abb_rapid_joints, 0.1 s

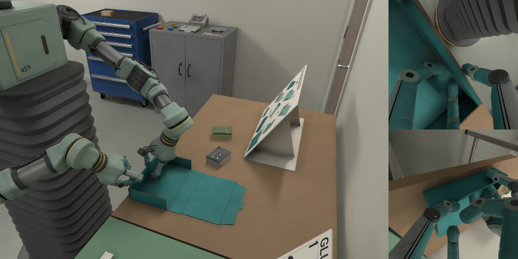R joints 30 33 -47 110 74 -78 13, 480 -68 56, 31 55 -78, 38 68 63, 13, tips 0 5 144, 17 9 108, -17 10 109. L joints 59 4 -66 50 118 -132 91, 485 47 24, -43 0 -90, -90 1 43, 34, tips 0 25 147, 22 -13 147, -21 -12 147. Torso joints 489. Base. Camera 926 -646 688, -32 79 -53, 92 38 1
T_ROB_R: MoveAbsJ [30.4,33.4,-46.8,110.3,73.7,-77.8,12.9], vmax, fine, tool0;
T_ROB_R: g_MoveTo 12.9;
T_ROB_R: Set_thumb [0.0,4.5,144.5];
T_ROB_R: Set_index [16.8,9.4,108.2];
T_ROB_R: Set_middle [-17.0,9.6,108.5];
T_ROB_L: MoveAbsJ [59.4,3.6,-66.0,50.4,118.5,-131.7,91.0], vmax, fine, tool0;
T_ROB_L: g_MoveTo 34.1;
T_ROB_L: Set_thumb [0.0,24.8,147.2];
T_ROB_L: Set_index [22.5,-12.6,146.8];
T_ROB_L: Set_middle [-21.2,-12.3,147.0];
Set_torso [489.0];
Set_base [0.0,0.0,0.0];

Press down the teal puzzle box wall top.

T_ROB_R: MoveAbsJ [29.9,33.1,-47.2,109.0,73.3,-77.7,12.2], vmax, fine, tool0;
T_ROB_R: g_MoveTo 30.2;
T_ROB_R: Set_thumb [0.0,-30.0,156.5];
T_ROB_R: Set_index [16.9,9.4,108.8];
T_ROB_R: Set_middle [-16.9,9.5,108.6];
T_ROB_L: MoveAbsJ [59.6,3.5,-65.9,50.0,118.5,-131.8,90.8], vmax, fine, tool0;
T_ROB_L: g_MoveTo 33.8;
T_ROB_L: Set_thumb [0.0,24.9,147.2];
T_ROB_L: Set_index [21.5,-12.6,146.8];
T_ROB_L: Set_middle [-21.4,-12.6,147.0];
